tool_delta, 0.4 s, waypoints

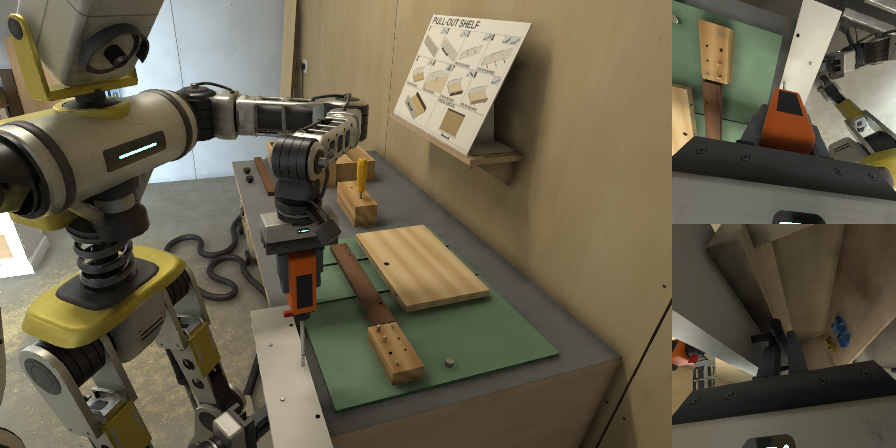R -82 641 500, 68 1 73, -1 100 0, 11. L -49 408 554, 0 100 0, -94 0 -33, 42. Base. Camera 1431, 1 48 88, 100 -2 0

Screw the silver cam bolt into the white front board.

R500498500501500500489 L494499480499499505490 B500500500
